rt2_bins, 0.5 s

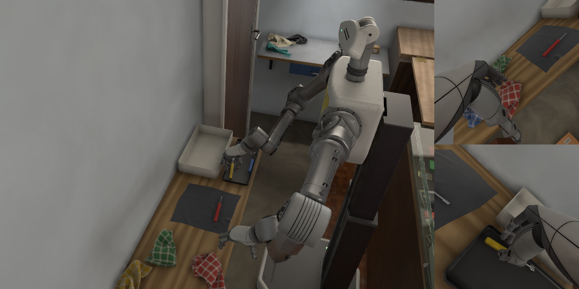R 483 -85 39, 0 0 -100, 99 16 0, 20, tips 16 33 134, 25 69 136, 7 68 135, -11 69 131. L 321 417 159, 0 0 -100, -99 17 0, 104, tips 9 10 133, 25 -112 135, 6 -113 135, -11 -113 131. Base. Camera 178 1222 1371, 21 -72 -66, -96 -29 1

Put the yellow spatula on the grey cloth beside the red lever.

0 127 127 125 128 128 128 207 128 128 128 128 128 128 128 128 128 128 128 128 128 128 128 128 128 128 0 128 128 128 128 128 128 128 128 128 128 128 128 128 128 128
